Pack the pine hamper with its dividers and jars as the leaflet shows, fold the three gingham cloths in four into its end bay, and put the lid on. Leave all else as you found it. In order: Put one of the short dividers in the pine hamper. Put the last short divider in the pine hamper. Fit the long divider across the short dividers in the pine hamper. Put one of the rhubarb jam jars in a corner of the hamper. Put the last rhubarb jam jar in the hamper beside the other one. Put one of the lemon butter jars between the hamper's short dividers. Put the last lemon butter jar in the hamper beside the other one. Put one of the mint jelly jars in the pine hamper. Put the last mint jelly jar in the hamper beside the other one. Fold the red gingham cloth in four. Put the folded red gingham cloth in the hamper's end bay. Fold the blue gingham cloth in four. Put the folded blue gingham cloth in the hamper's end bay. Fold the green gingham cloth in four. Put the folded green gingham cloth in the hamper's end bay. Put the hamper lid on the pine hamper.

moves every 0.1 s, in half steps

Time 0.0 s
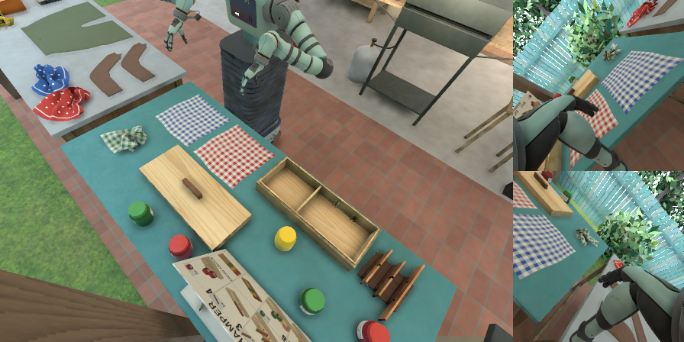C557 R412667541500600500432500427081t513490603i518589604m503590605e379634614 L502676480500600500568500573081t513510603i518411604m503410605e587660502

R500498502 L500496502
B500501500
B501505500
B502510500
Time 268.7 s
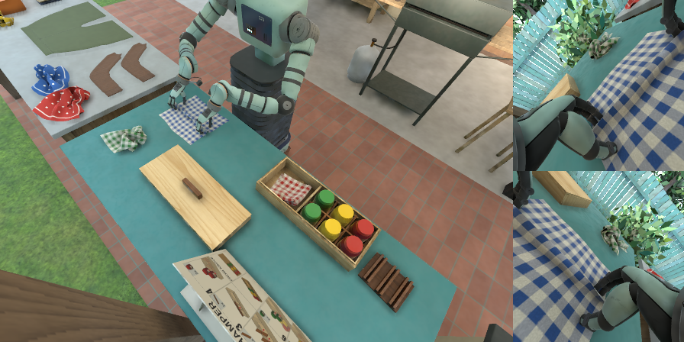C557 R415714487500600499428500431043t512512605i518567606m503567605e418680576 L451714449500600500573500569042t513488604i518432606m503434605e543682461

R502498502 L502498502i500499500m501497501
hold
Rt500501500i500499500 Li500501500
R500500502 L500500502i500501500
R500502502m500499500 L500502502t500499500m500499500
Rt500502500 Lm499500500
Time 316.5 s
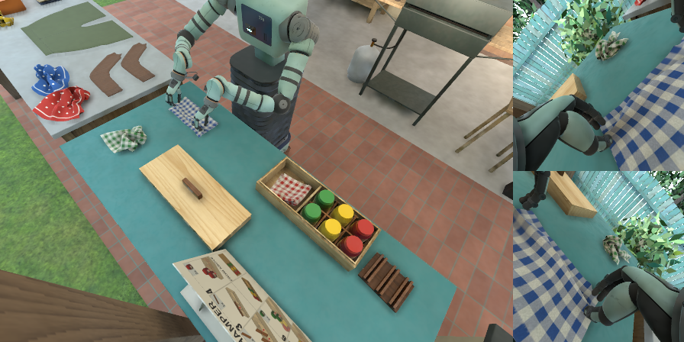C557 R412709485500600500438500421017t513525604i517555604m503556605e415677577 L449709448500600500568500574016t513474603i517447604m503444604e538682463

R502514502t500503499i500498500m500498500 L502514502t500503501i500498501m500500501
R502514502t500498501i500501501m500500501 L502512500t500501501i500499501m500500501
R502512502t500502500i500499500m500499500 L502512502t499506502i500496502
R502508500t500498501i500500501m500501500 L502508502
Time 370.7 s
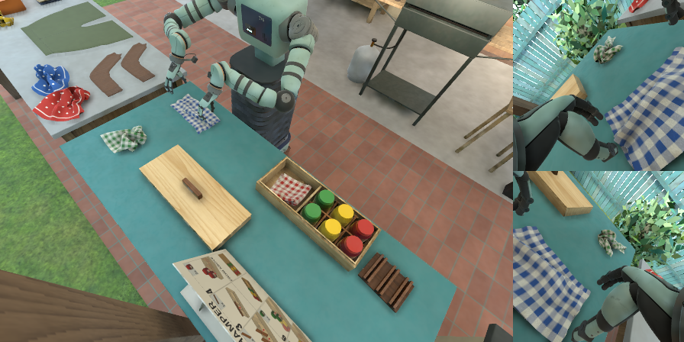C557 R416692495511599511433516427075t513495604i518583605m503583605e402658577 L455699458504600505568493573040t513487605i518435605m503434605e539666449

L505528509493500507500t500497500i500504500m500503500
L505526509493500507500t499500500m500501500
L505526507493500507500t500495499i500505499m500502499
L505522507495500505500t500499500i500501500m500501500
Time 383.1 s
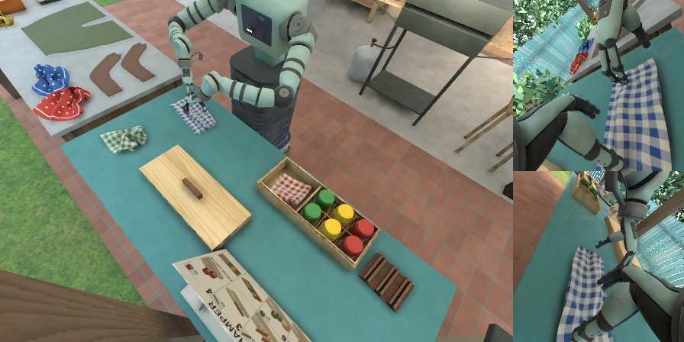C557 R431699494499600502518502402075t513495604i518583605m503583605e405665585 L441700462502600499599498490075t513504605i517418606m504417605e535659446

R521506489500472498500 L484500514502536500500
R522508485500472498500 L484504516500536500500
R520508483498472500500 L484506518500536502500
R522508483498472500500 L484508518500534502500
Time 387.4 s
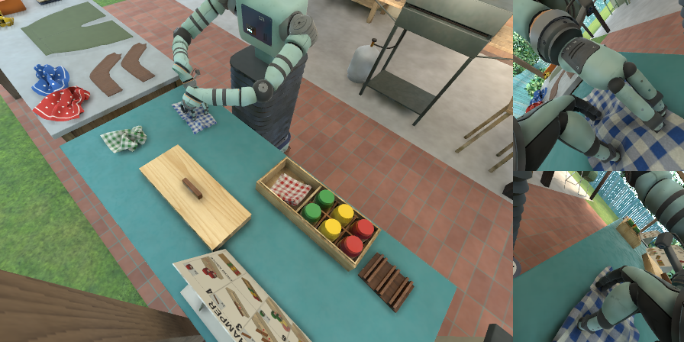C557 R443714483499600500568501427056t513508606i518575606m503577605e413672570 L430714471500600499568499426059t512494606i517424607m503422605e516663458

Rt501506499i500494500m500496500 Lm500502500
Rt501506499i500494500m500496500 Lt500495500i500503500m500503500
Rt501507499i500492500m500494500 Lt500495499i500503500
Rt500508499i500490499m500493500
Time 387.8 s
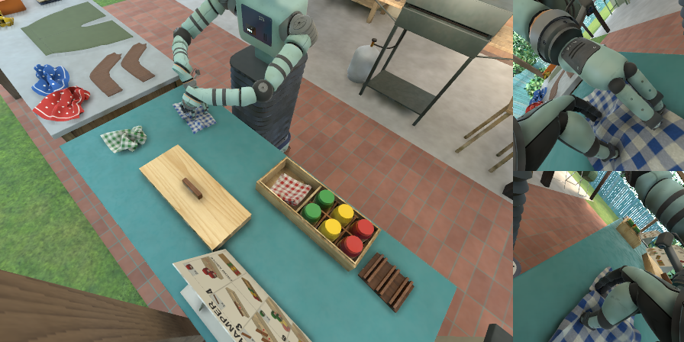C557 R443714483499600500568501427044t513515605i518572606m503572605e413672570 L430714471500600499568499426053t512491606i517427606m504425605e516663458

Rt500506499i500491499m500493500 Lt501495499i500503500m500503500
Rt500506499i500491499m500493500 Lt501494499i500506499m500505499
Rt500503499m500494499 Lt501493499i500508499m500507500
Rm500496500 Lt500492499i500508499m500507500
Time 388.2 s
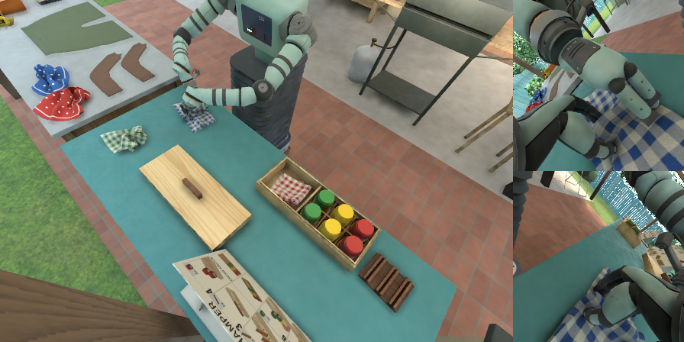C557 R443714483499600500568501427029t513522604i518562605m503563605e413672570 L430714471500600499568499426043t513486605i517431606m504429605e516663458

Rt500497500i500499500m500499500 Lt500491499i500509499m500508500
Rt499495501m500500501 Lt500491498i500508499m500508499
Ri500500501 Lt500492498i500508499m500508499
Lt500493498i500506499m500506499
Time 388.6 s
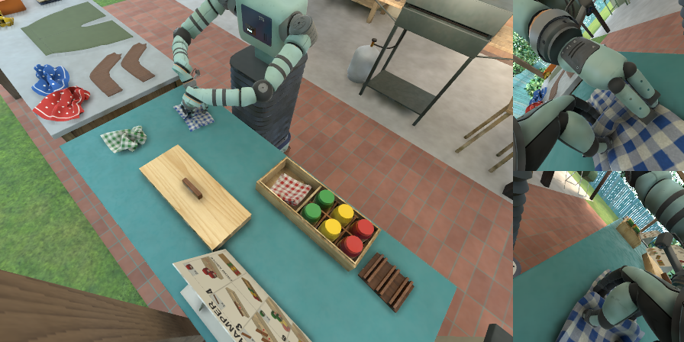C557 R443714483499600500568501427031t513518604i518562605m503562605e413672570 L430714471500600499568499426024t513476603i517440605m504439604e516663458

Rt500504500i500498500m500499500 L504502499t500494499i500505499m500505500
Rt501510498i500494499m500497499 Li500505499m500504500
Rt501513497i500492498m500496499 L502502500m500503500
Ri500493499m500496500 Li500502500
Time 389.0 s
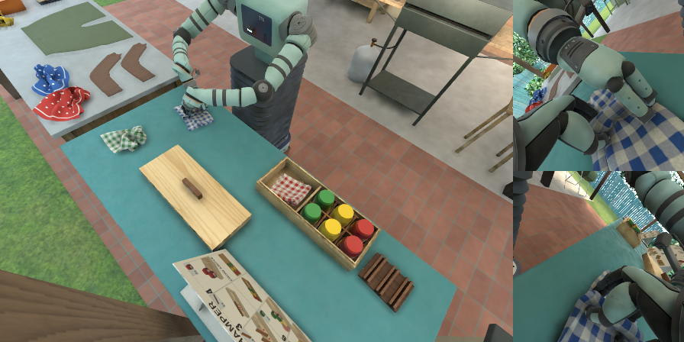C557 R443714483499600500568501427020t513526603i518558604m503560604e413672570 L430714471500600499568499426013t513471602i517446604m504444604e516663458

Ri500495499m500497500 L502502500t500502501i500499501m500501501
R500502502t500501500i500498500 Lt500503501
Rt500498501i500500501 Lt500504501
Rt500496502i500501501 L502504500t500504501
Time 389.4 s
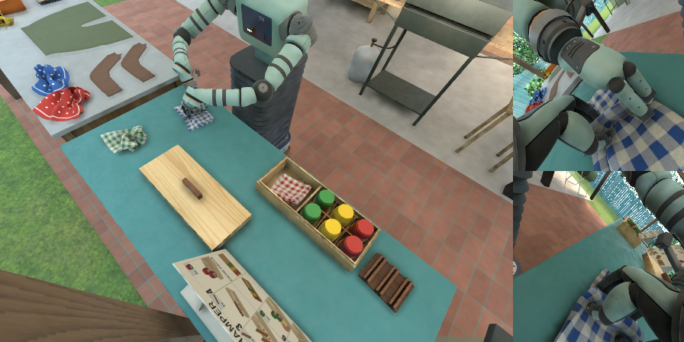C557 R443714483499600500568501427014t513529602i517554604m503557604e413672570 L430714471500600499568499426014t513472603i517447604m504446604e516663458

R500504500m500500501 Li500498501
Rt500499501m500499500 Lt500503501
Lt500504501m500499501
Rt500504499i500499500m500498500 Li501497501m500498501
R498502502t500508498i500496499m500497500 L502502500t500499500i501500500m500500501
Rt500508498i500495499 Lt500494499i500503499m500501500
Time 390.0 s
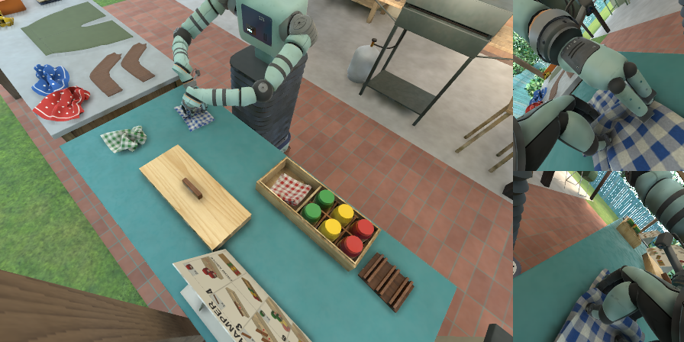C557 R443714483499600500568501427012t513530603i517553604m503555604e413672570 L430714471500600499568499426015t513474603i518447604m504446604e516663459

R500504502t500507498m500497499 L504504499t501491498i500505499m500502499
Ri500496499
Ri500496499m500498500 L502502500m500502500
R500502502 Lt500497500i500502500
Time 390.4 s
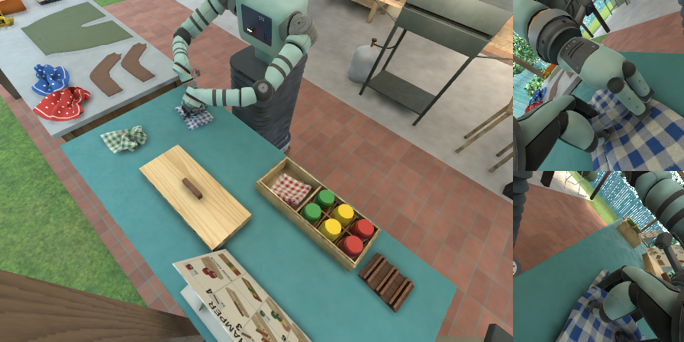C557 R443714483499600500568501427006t513533602i518551604m503552604e413672570 L430714471500600499568499426005t514467602i518451603m504448603e516663459

Rt501505499 Lt500497500
Rm500499500 Lt500496499i500502499m500501500
R500504500i500497500m500498500 L504504499i500503499m500502500
Rt501504499
Rt501505498m500498500 Lt500496499
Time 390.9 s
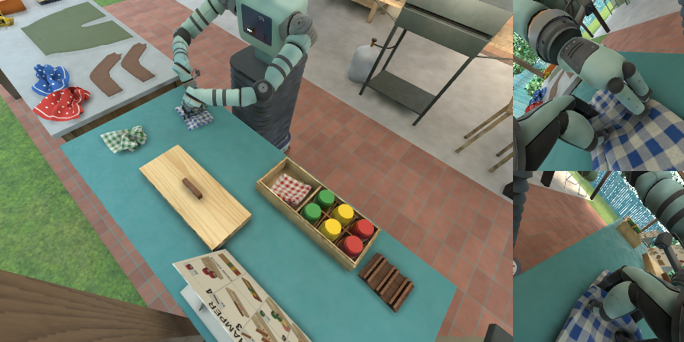C557 R443714483499600500568501427003t513534602i518549604m503551604e413672570 L430714471500600499568499426003t514466602i518451603m504450603e516663459

Ri500496499
R500504502t500506498m500498500
L502504500i499504499m500501500
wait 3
R500500502 L502502500m500501500
R500498502 L502498500
R500492500500502500500t501506498 L502492500
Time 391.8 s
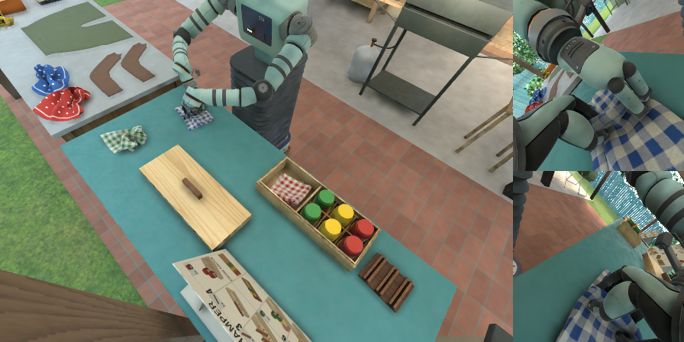C557 R443714483499600500568501427002t513534602i518548604m503550604e413672570 L430714471500600499568499426002t513465602i517452603m504451604e516663458

R500484502m500498499 L502484500m500502500
R500478502i499496499 L502478502502500500500t500496499
R500474502 L502474502
R502474502500500498500 L502472500t500495498i500504499
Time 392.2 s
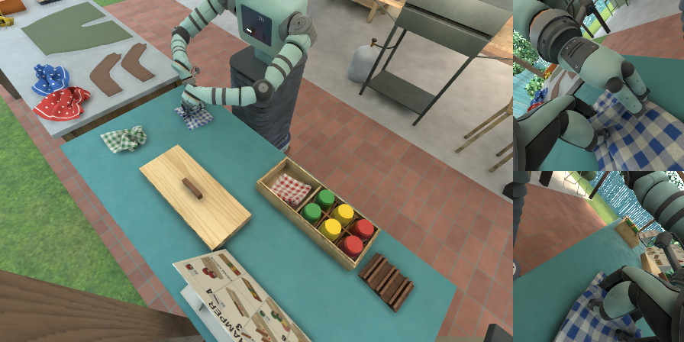C557 R442710483499600500567501426001t513535602i517548604m503549604e411670570 L430711471501600500568499426001t513465602i517452604m504451604e516661457

R502472502t501506498i500495498 L502472500500498502500
R500470502500498500500 L502470500
R500468502 L502468502500498500500
R502464500500498500500 L502464502
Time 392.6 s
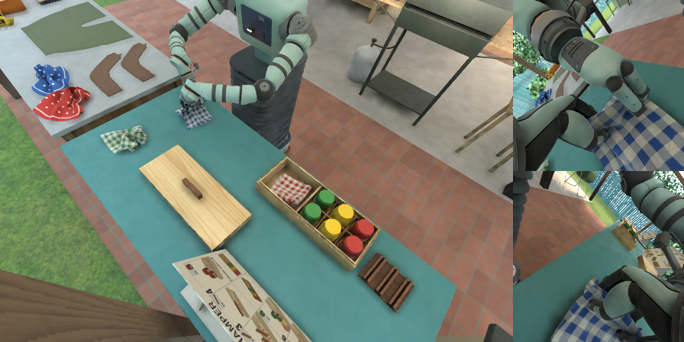C557 R442704483499600500568500427001t513535602i518548604m503549604e409667569 L430704471500600500569500427001t513465602i517452604m504451604e517659455

R502462502500496500500 L504462499502498500500
R502462502 L504462499502496500500
R502462502500498500500 L502462502500496500500
R502462502500496498500 L502462502
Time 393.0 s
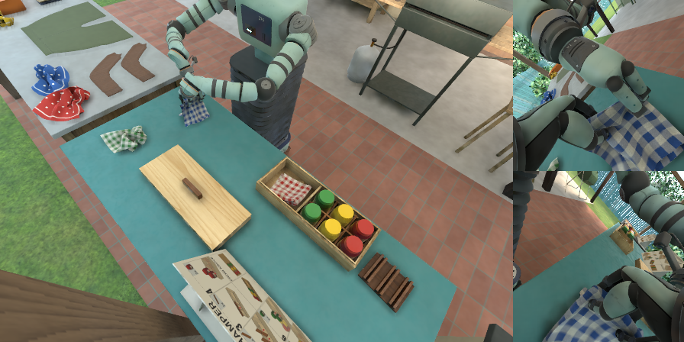C557 R442698483499600500569500428001t513536602i518548604m503549604e407662568 L430698470500600500570500429001t513465602i517452604m504451604e517656453

R500464502 L502462502500498500500
R500468500500498500500 L502466502500496500500
R502470500500498502500 L502472500
R502478502500498500500 L502478500
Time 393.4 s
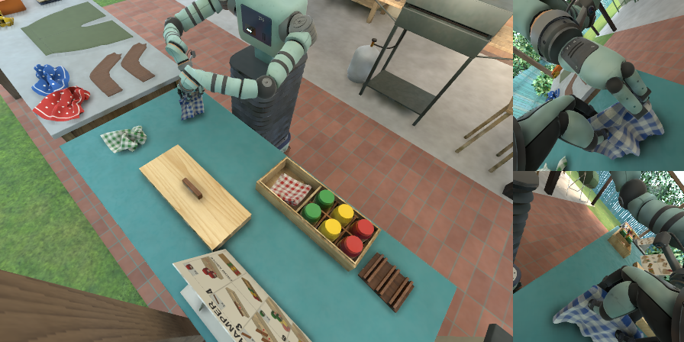C557 R442690483500600500571500430001t513536602i518548604m503549604e405658567 L430690470500600500572500430001t513465602i517452604m504451604e518652451

R502486502 L502484502
R502492502
hold
hold
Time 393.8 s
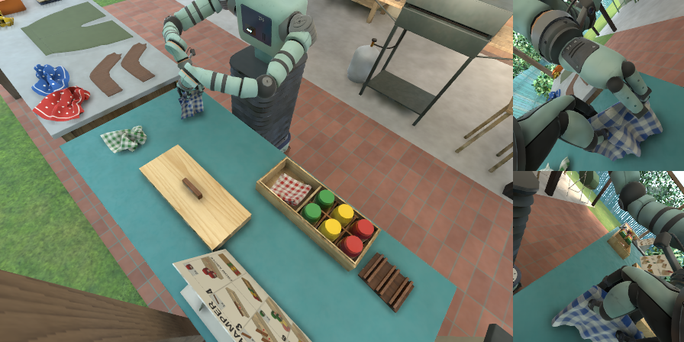C557 R442688483500600500571500430001t513536602i518548604m503549604e405657567 L430688470500600500572500430001t513465602i517452604m504451604e518651451

hold
hold
B500502500
B500508500
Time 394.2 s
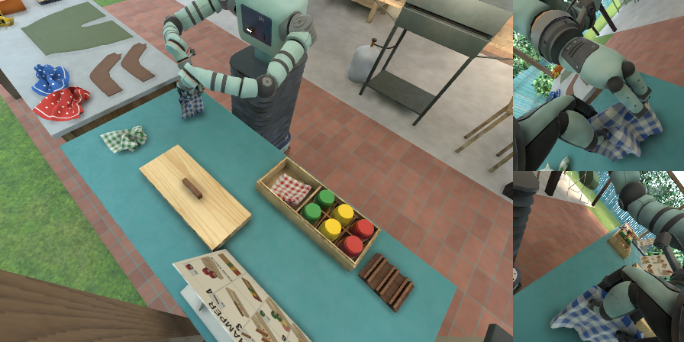C557 R442688483500600500571500430001t513536602i518548604m503549604e405657567 L430688470500600500572500430001t513465602i517452604m504451604e518651451

L504496499 B500515500
B500523500
R507496495 B500530500
B501537500
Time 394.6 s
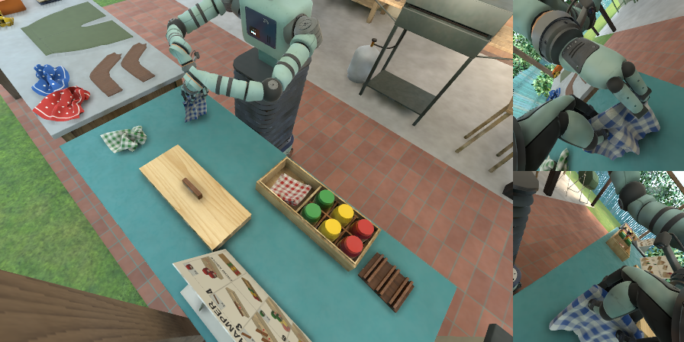C557 R449688477500600500571500430001t513536602i518548604m503549604e412657560 L437688464500600500572500430001t513465602i517452604m504451604e525651444

B501544500
B501550500
B501554500
B501559501
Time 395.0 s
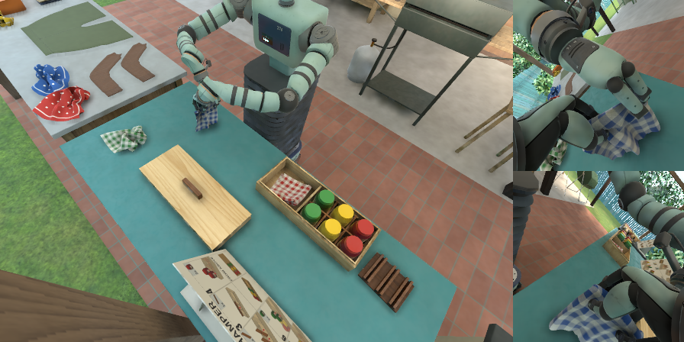C557 R465688462500600500571500430001t513536602i518548604m503549604e427657545 L453688449500600500572500430001t513465602i517452604m504451604e540651429

B500563501
B500567500
B501569500
B501570500
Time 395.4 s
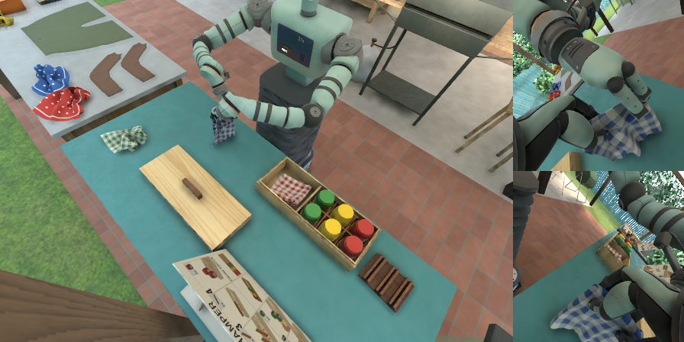C557 R486688442500600500571500430001t513536602i518548604m503549604e449657525 L474688429500600500572500430001t513465602i517452604m504451604e561651409

B501571500
B501570500
B501569501
B501568501
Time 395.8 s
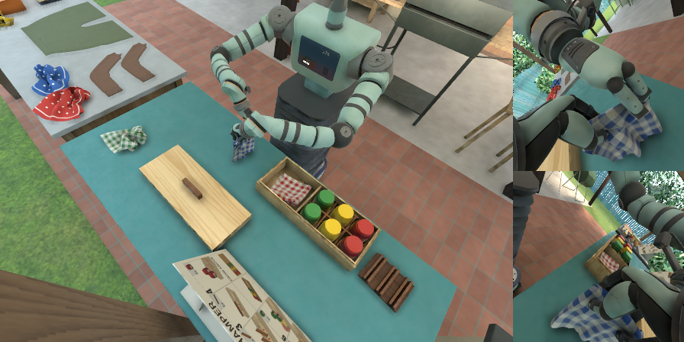C557 R509688420500600500572500430001t513536602i518548604m503549604e471657504 L497688408500600500572500430001t513465602i517452604m504451604e584651388

B501565500
B501561500
B501557500
B500552500
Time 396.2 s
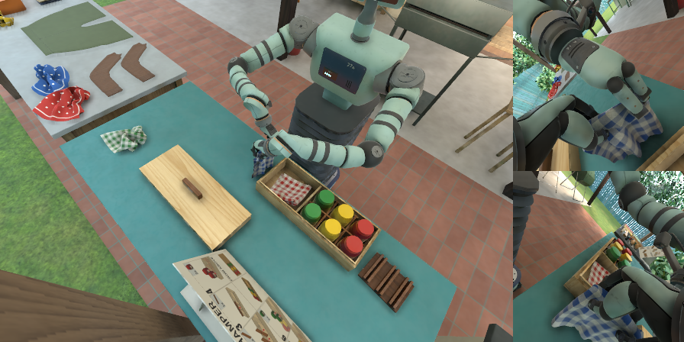C557 R527688403500600500572500430001t513536602i518548604m503549604e491657485 L515688390500600500572500431001t513465602i517452604m504451604e604651369

B500546500
B501539500
B501533500
B500526500
